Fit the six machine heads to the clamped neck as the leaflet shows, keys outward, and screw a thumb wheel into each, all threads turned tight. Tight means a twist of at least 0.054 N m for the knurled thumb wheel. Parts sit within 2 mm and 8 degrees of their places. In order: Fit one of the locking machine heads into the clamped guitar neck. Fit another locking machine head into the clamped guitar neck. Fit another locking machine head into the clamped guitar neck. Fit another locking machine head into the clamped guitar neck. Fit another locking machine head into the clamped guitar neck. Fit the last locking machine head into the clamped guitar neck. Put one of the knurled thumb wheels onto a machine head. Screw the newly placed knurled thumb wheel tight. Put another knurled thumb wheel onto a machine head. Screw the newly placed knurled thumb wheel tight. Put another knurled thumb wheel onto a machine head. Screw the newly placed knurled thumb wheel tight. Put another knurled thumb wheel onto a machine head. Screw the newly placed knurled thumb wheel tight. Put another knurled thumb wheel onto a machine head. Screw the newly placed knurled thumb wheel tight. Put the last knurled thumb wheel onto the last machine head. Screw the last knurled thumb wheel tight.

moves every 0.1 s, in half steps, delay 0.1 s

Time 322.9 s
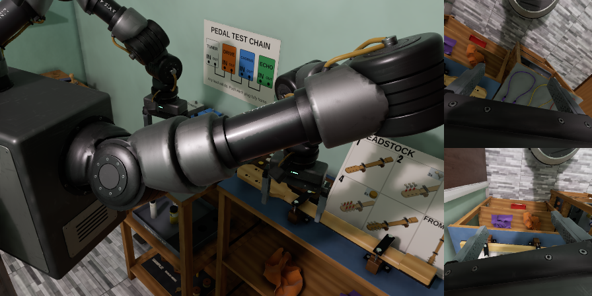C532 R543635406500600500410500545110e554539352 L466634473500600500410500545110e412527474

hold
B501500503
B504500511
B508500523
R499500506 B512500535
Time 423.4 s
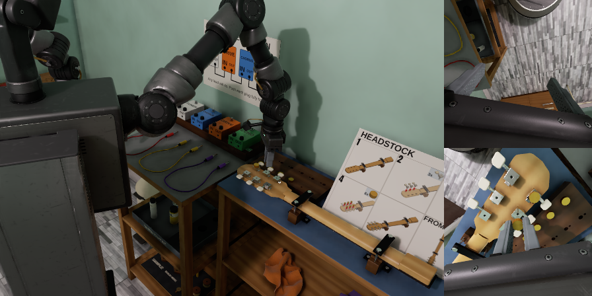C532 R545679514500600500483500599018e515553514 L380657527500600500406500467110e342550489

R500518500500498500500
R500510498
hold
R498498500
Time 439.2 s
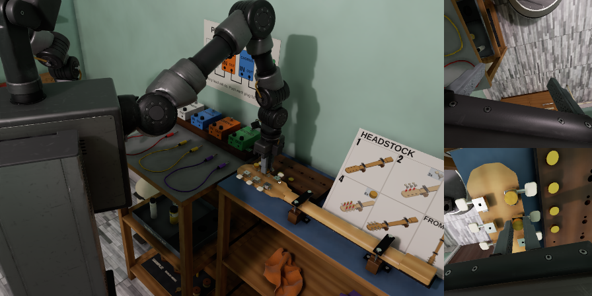C532 R545686514500600500577500563018e522557510 L380657527500600500406500467110e342550489

R500502498500630500500e517498478
R498502498500628500500
R498502498500630500500
R498502498500628500500e519500479
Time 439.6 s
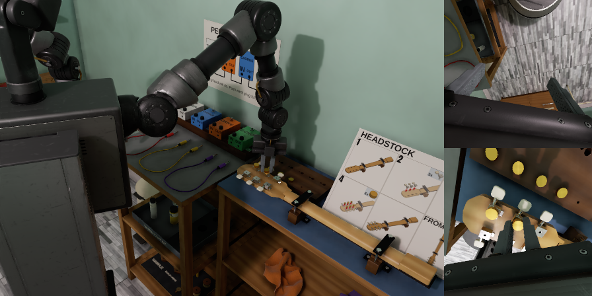C532 R545686514500600500598500479018e525556506 L380657527500600500406500467110e342550489

R498502498500630500500
R498502498500628500500
R498502498500628502500e517504478
R498502498500628502500
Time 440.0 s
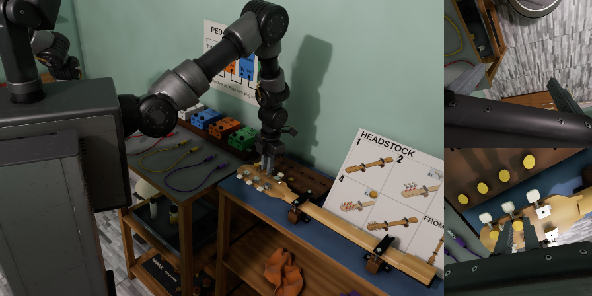C532 R545686514501600500544500410018e529556500 L380657527500600500406500467110e342550489

R498502498498628500500
R498502500498628500500e515506480
R498502500500630500500
R498502500500626500500
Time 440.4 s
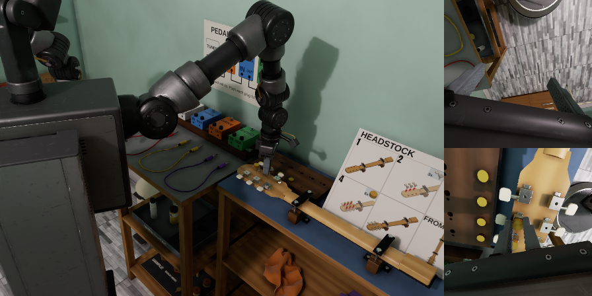C532 R545686514500600500458500409018e532557496 L381657527500600500406500467110e342550489

R498502500500628500500e517508480
R498502500500628500500
R498504500502628500500
R498504500502628500500e515510480
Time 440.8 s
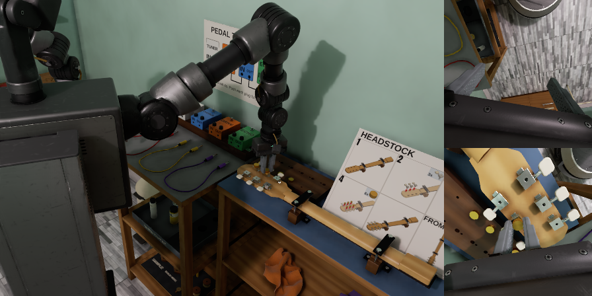C532 R545686514501600499403501477018e535558492 L380657527500600500406500467110e342550489

R498502500500618502500
R500502500500578502500
R500502500500532500500
hold
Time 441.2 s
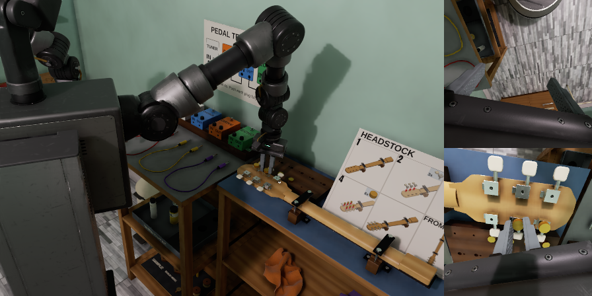C532 R545686514500600500410500543018e538559488 L381657527500600500406500467110e342550489

hold
hold
R500502500500500500510
R500502500500500500509
hold
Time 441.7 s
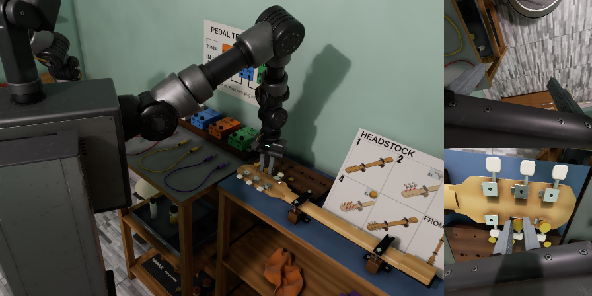C532 R545686514500600500410500544022e538559488 L380657527500600500406500467110e342550489

hold
R498500500500472500500
R498500500500424500500
R500500500500388500500e487492520
